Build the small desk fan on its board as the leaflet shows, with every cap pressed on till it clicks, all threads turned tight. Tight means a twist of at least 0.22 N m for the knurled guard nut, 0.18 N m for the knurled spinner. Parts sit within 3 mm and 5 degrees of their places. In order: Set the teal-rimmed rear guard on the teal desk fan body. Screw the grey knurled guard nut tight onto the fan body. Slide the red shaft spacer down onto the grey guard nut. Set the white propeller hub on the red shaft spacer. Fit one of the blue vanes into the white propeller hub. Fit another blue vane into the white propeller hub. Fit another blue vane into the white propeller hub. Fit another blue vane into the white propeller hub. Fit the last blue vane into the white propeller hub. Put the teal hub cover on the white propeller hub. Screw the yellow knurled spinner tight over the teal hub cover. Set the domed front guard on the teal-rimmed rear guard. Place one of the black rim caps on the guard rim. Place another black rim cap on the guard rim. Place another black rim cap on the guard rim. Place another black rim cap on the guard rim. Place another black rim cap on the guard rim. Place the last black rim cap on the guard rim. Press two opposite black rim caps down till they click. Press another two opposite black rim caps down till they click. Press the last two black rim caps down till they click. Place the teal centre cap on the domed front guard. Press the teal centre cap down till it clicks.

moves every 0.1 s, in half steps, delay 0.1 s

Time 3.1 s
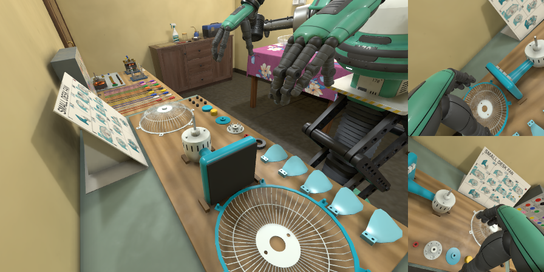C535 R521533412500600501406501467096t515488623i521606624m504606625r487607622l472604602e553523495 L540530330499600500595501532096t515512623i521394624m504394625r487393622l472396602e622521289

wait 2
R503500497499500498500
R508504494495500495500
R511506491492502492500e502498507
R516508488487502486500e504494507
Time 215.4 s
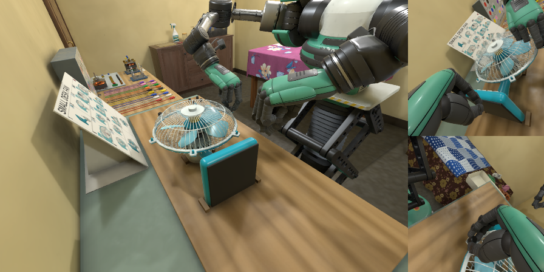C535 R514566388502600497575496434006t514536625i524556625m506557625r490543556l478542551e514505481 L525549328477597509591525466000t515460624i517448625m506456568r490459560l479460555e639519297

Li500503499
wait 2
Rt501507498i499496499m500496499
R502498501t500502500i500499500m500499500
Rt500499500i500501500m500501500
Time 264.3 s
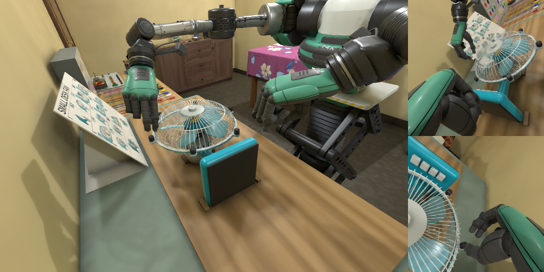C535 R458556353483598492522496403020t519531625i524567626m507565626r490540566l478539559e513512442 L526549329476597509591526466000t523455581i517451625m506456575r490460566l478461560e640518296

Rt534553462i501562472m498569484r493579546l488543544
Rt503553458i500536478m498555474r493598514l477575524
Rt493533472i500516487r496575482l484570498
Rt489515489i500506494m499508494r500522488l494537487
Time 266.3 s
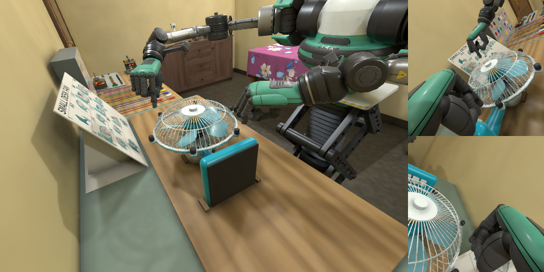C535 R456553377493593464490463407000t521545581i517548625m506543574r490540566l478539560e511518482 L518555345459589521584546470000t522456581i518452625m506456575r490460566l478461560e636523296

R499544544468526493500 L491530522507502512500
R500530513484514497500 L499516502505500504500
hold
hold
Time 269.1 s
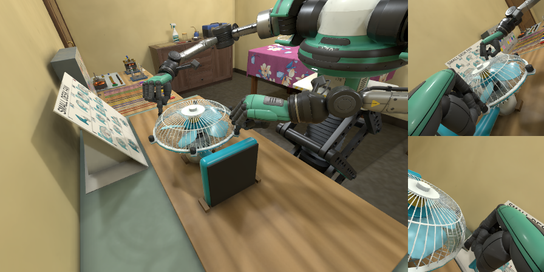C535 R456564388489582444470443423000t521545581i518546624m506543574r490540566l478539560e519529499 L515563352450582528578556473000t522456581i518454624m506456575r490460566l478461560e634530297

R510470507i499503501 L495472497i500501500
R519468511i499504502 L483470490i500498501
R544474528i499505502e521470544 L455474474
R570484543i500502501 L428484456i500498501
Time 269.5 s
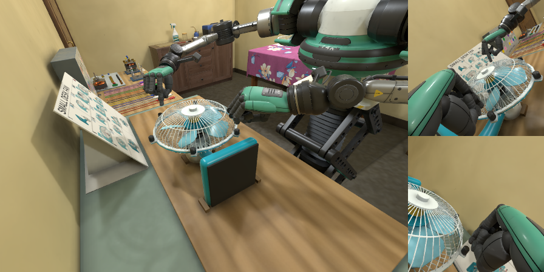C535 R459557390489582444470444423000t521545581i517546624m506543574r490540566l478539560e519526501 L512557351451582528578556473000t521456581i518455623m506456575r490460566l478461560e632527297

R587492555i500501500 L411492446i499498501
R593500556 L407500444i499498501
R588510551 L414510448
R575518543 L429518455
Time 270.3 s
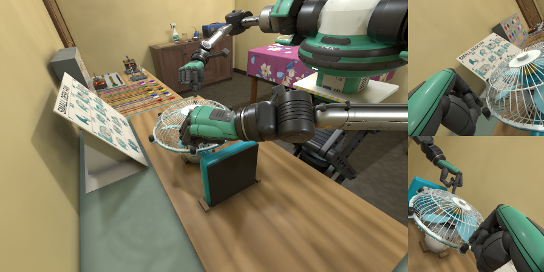C535 R485561406489582444470444423000t521544580i518546624m506543574r490540566l478539560e537518522 L486560335451582528578556473000t522456581i517453624m506456575r490460566l478461560e611533303

R500500500
hold
hold
R501508498 L500506500
R501516498 L500512500e500502500
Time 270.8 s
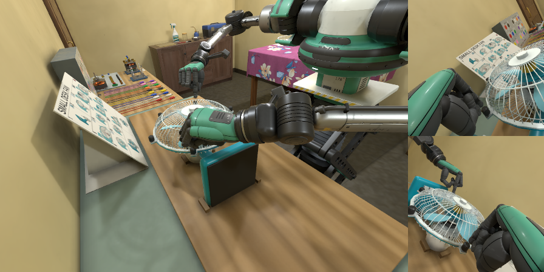C535 R485561406489582444470444423000t521544580i518546624m506543574r490540566l478539560e537519522 L486561335450582528578556473000t522456581i517453624m506456575r490460566l478461560e611534303

R501518498 L500516500e499504502
R500516500 L500516500e499506502
R499514502 L502516501e501510503
R499518502 L503520499e501512503
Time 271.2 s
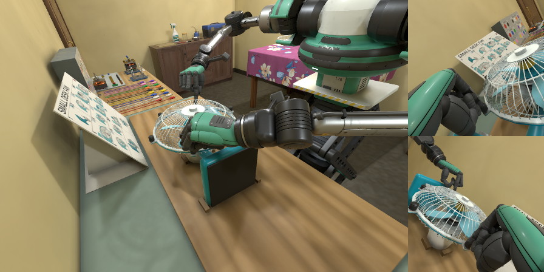C535 R485564405489582444470444423000t521544580i518546624m506543574r490540566l478539560e536519522 L486563335450582528578557473000t522456581i517453624m506456575r490460566l478461560e611534303

R499522502 L501526498i500499500e501512503
R497528501 L498532499e500514504
R496532498 L498536499e500516504
R495536497i500501500 L496540498i500499500e500516504
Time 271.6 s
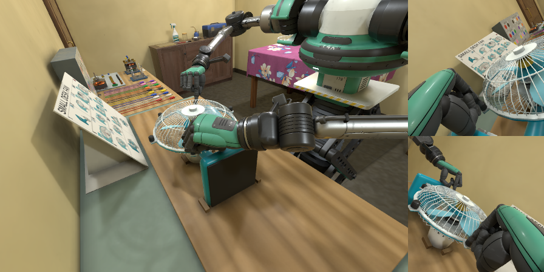C535 R485565406488582443471443423000t521544580i517548625m506543574r490540566l478539560e536520522 L487564335449581528577558473000t522456581i517451625m506456575r490460566l478461560e612536303

R495536497 L496542498t499501500e500514504
R495536497504500497500 Le500512504
R494534495i500498499 Li500501500
Ri500497499 Li500502500
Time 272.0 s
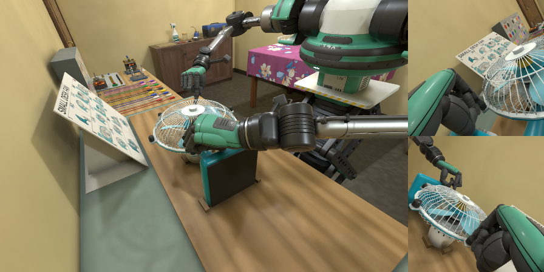C535 R485565407488581443471442424000t521545581i517551625m506543574r490540566l478539560e536520522 L487564335449581527577558473000t521455580i517449625m506456575r490460566l478461560e611536304

Ri500496499 Li500503499
R492532494 L495538497t499502501i501505498
R493522492i501495498 L492528498t499503501i501507498
R493510492i501494498 L491514500
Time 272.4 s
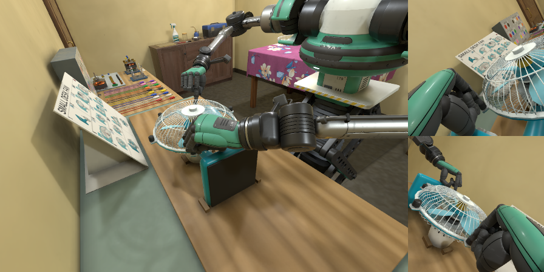C535 R485565407488581443471442424000t521545581i516552626m506543574r490540566l478539560e536520522 L487564335449581527577558473000t521455580i516448626m506456575r490460566l478461560e612536303

R494500490i501495498 L493502501t500503501i501508497
R495490493i501493498 L495490502
R497484496i500498500 L497482501t500499500i501505498
R504474497500496500500i500498499 L499476502500502500500i501505498
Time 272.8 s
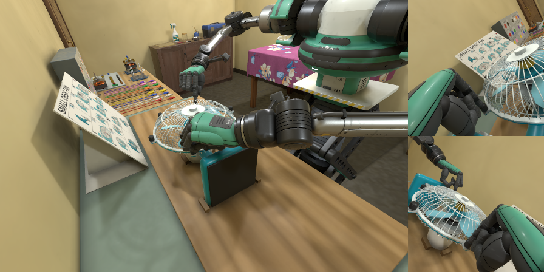C535 R484564405489582444470444423000t521545581i517546624m506543574r490540566l478539560e536519522 L486563335450582528578556473000t521458581i518454623m506456575r490460566l478461560e611535303

R517460493500484500500i499500500 L493464505500504500500i500501500
R536452482500472500500i500501500 L479458512500508500500i500498501
R568466460500458500500 L448464526500510500500i499496502e441492525
R596488439500450500500e467508471 L420478541500512500500e413498547
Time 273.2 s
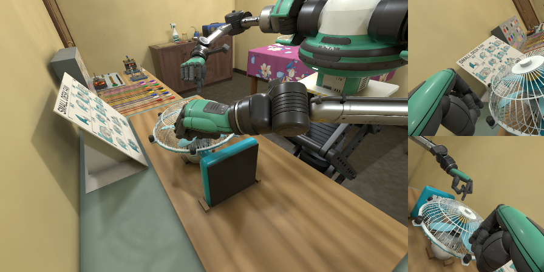C535 R488557404495582443478444420000t521544580i518546624m506543574r490540566l478539560e536519521 L484556336451582529577556471000t521456581i518456623m506456575r490460566l478461560e609533304

R608510432500450500500 L404494552500514500500e396504568
R597522440500456500500 L402508551499514502500e395506585
R567534463501468498500 L413522547499512502500e401504595
R531530482501482498500 L428526539499508502500i500498501
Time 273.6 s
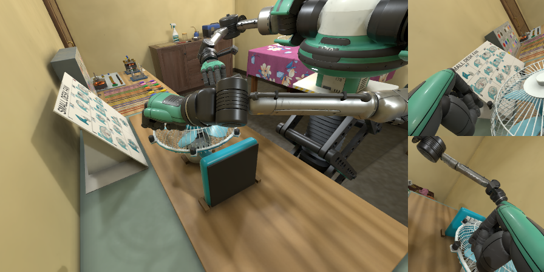C535 R511558390515582445509444418000t521544580i518545624m506543574r490540566l478539560e529522514 L464555347455582534574556462000t521456581i517454624m506456575r490460566l478461560e589533316

R512520494498492499500 L457528524500506500500
L484526510
R500500500500500500500 L497516501
hold
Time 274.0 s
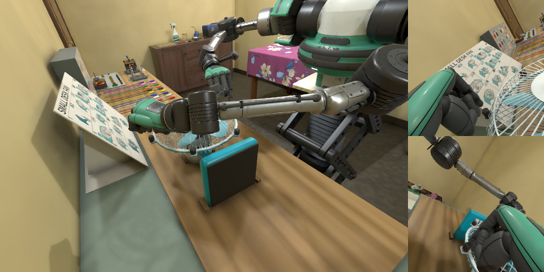C535 R513561389519582446513443419000t521544580i518545624m506543574r490540566l478539560e526524511 L457560352456582536572556460000t521456581i517452625m506456575r490460566l478461560e577533331

hold
hold
hold
R500502500
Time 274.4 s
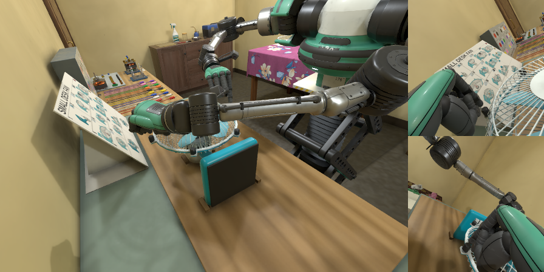C535 R513561389519582446513444418000t521544580i518545624m506543574r490540566l478539560e526524511 L456560352456582536572556460000t521456581i517452625m506456575r490460566l478461560e576533332

R500508500 L500508500
R500514500 L500514500
R500514500 L499518502
R500512500 L498514499
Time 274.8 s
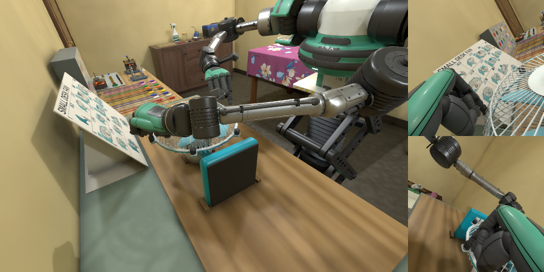C535 R513563389518582446513444418000t521544580i518545624m506543574r490540566l478539560e526524511 L456562352456582536572556460000t521456581i517452625m506456575r490460566l478461560e576534332

R500512500 L499514497
R499514502 L501518498
R497516501 L499522497i500501500
R496520500 L497526496i500502499
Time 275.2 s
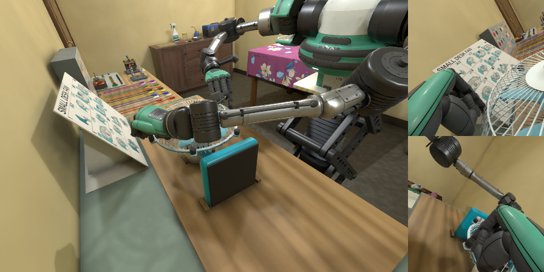C535 R513564389518582446513443419000t521544580i518546624m506543574r490540566l478539560e526525511 L457563352455582536572557460000t521456581i517450625m506456575r490460566l478461560e576534334

R496524498i500501500 L495532496i500504499
R496528498 L495538496i500503499
R495532497i499501500 L496542494
R495534497i499501500 L495546493i500505498
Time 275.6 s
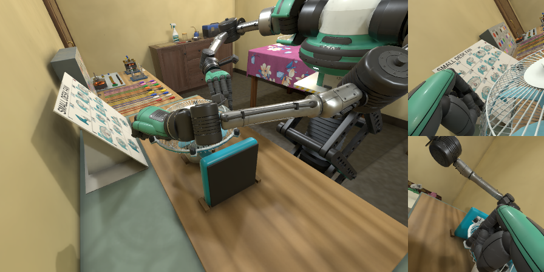C535 R513565390518582445513443419000t521544580i517549625m506543574r490540566l478539560e526525511 L457564352455581537571558460000t521456581i517449626m506456575r490460566l478461560e575534335

Li500505498
Li501508498
L492544494i502511496
Ri500498499 Li501509497
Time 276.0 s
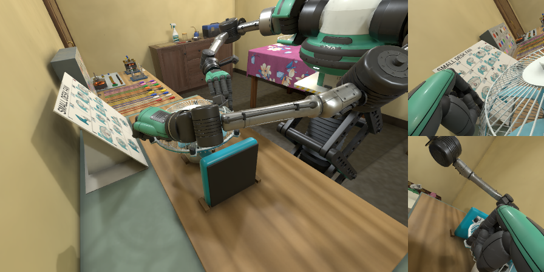C535 R513565390518581445513442419000t521544581i517550625m506543574r490540566l478539560e527526511 L457564352454581537571558460000t521456581i516447626m506456575r490460566l478461560e575535336

R495534493 Li501510497
R495536493 L493548492
R493540492i500497499 L493552492i502510496
hold
R493540492i501496498 Li501510497
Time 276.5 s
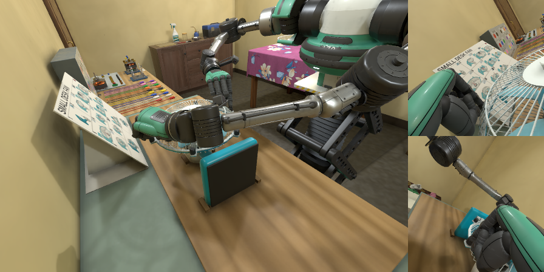C535 R513565390517581444513442420000t521544581i517551625m506543574r490540566l478539560e527526511 L457564352454580537570559460000t521456581i516448626m506456575r490460566l478461560e574535336

Ri501495498 L491552491
Ri501494498 Li502512496
Li502511496
R493536492i501494497 L492550494i502512496
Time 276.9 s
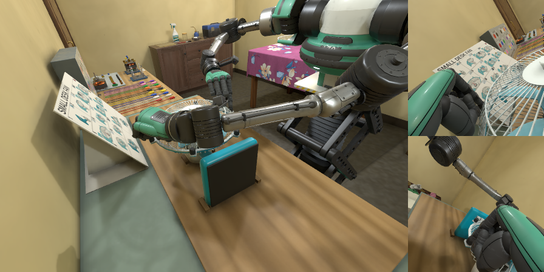C535 R513565390517581444513442420000t521545581i517551625m506543574r490540566l478539560e527526511 L457564352454580537570559460000t521456581i516447626m506456575r490460566l478461560e574534337

R496528489i501493497 L493538497
R498518486i501493497 L491524500i502513495
R501514485 L488520506i503515494
R502512486 L489518508i503514494
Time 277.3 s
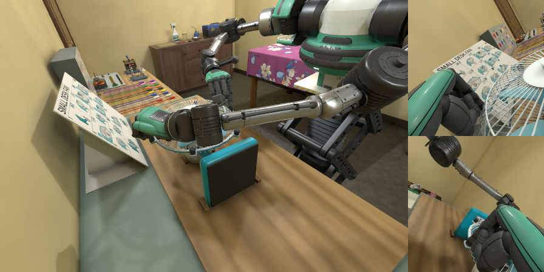C535 R513565389518582445513443419000t521544580i517548624m506543574r490540566l478539560e526526511 L457564352454581537571558460000t521456581i517450625m506456575r490460566l478461560e575535335

R503514488i500497498 L495518506i502513494
R503512493i500498499 L499516506i499512495
R502504496t500501500i500500499 L503506504i498509496
R502496496i500501500 L503496499i501507497
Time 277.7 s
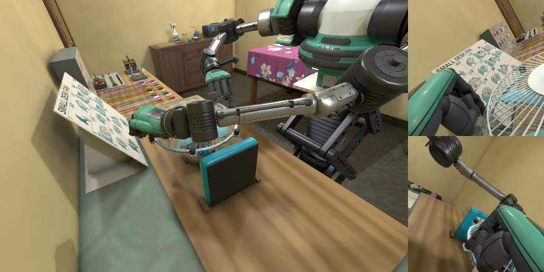C535 R514564388518582446513443419000t521543580i518544623m506543574r490540566l478539560e526526510 L455563353455582536572557460000t521456581i518456623m506456575r490460566l478461560e574534336

R502488496i500502500 L504486502i501508496
R503478499i499504501 L504478502t501499500
R502468501i500502500 L502480501i500502499
R502466501i500501500 Li499497501
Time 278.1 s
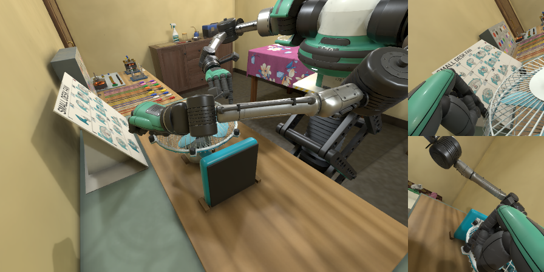C535 R514562387519582446513444418000t521543580i518544623m506543574r490540566l478539560e526525510 L455561353456582536572556460000t521458581i519459622m506456575r490460566l478461560e576534333

R500480500 Li499496502
L500502500
hold
Li499497501
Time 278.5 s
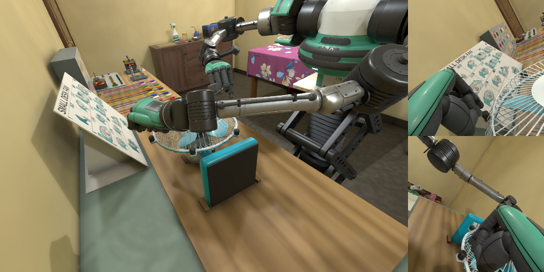C535 R514557388518582446513444418000t521543580i518544623m506543574r490540566l478539560e526523511 L455559353456582536572556460000t521456581i518456623m506456575r490460566l478461560e575533333

R502500501
hold
R500500500
L500502500i500499500
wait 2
Li500501500
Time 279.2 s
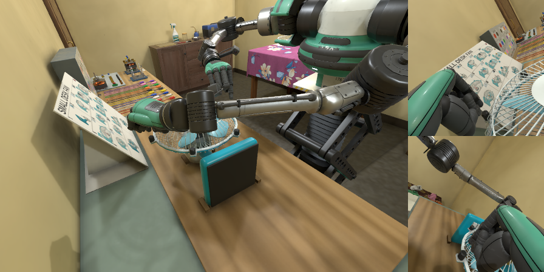C535 R514557387519582446513444418000t521543580i518544623m506543574r490540566l478539560e526523511 L455560353456582536572556460000t521456581i517453624m506456575r490460566l478461560e575533333

Li500502500
Rt500501502i499504502m500500501 Li500501500
Rt499500515i499518505m499501512 Li500499500
Rt497484537i498538506m499515535
